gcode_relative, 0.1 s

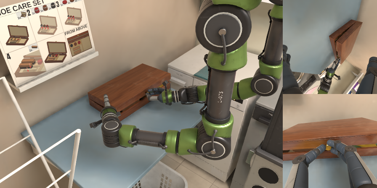R 560 -106 972, 96 -2 -27, -2 -100 0, 7, tips 0 -19 144, 12 1 146, -12 8 145. L 504 213 1032, 45 -54 -71, 69 -29 66, 126, tips 0 103 127, 12 -101 129, -12 -100 130. Base. Camera -179 808 1815, 53 -61 -59, -75 -66 -1

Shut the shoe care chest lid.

T1 G91 G1 X-0.4 Y0.0 Z-2.0 A-0.1 B-0.2 C-0.1 S0.0
T1 M100 (middle) 0.0 0.6 1.4
